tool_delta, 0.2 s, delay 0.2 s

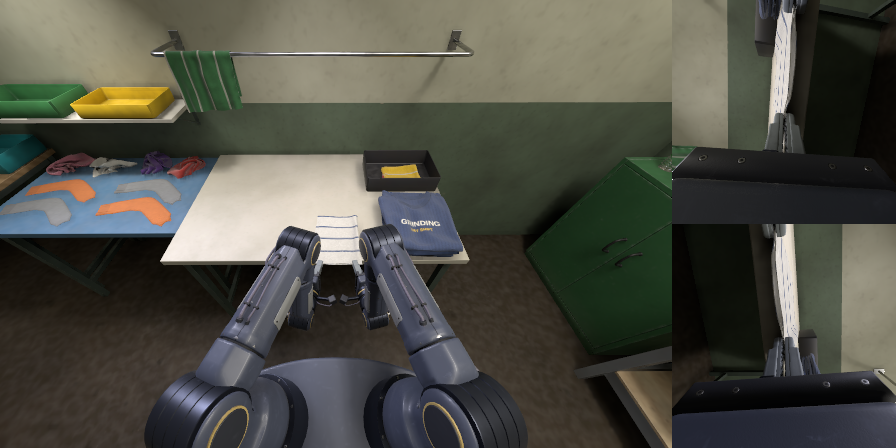R 76 799 487, -24 12 96, 0 -99 13, 3. L -63 798 486, 22 11 97, 0 99 -12, 3. Base. Head 0 49. Camera 1603, 0 75 66, 100 0 0

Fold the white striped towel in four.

R500511496508500502501 L502488496492500498501 B500500500 E501500
